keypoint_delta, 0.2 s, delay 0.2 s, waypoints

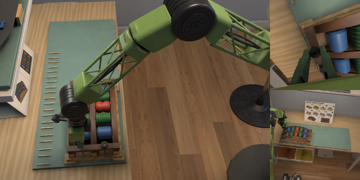R -187 1121 770, 1 100 0, -1 0 100, 26. Base. Camera 2001, 1 73 68, 100 -1 0

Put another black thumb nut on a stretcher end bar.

R500504500500500510500500490 B500500500
